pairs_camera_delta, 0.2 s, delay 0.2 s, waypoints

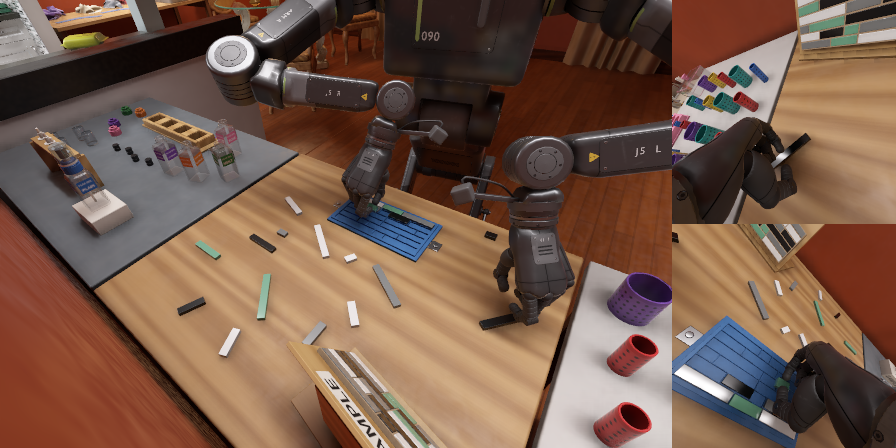R 75 -32 707, 9 61 78, -60 66 -45, 3, tips 18 33 106, 18 58 108, 7 45 65, -10 42 57, -22 41 52. L 275 122 527, 4 64 77, -12 -76 64, 9, tips 18 -30 107, 18 -65 108, 6 -43 74, -10 -40 66, -22 -39 59. Base. Camera 490, -6 -74 -67

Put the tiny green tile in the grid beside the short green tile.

R: position x=+30 y=-2 z=+18 rotation rx=+0.9 ry=+1.8 rz=+1.7 grip=-2 thumb thumb_x=+0 thumb_y=+3 thumb_z=-2 index index_x=+0 index_y=-3 index_z=-2 middle middle_x=+0 middle_y=+0 middle_z=+0 ring ring_x=+0 ring_y=+0 ring_z=+0 little little_x=+0 little_y=+0 little_z=+0 | L: position x=+6 y=+21 z=-6 rotation rx=-0.8 ry=-4.0 rz=-3.7 grip=-1 thumb thumb_x=-1 thumb_y=+0 thumb_z=+0 index index_x=+0 index_y=+0 index_z=+0 middle middle_x=-1 middle_y=+0 middle_z=+0 ring ring_x=+0 ring_y=+0 ring_z=+0 little little_x=+0 little_y=+0 little_z=+0 | base forward=-1 left=+0 turn_left=+0.0
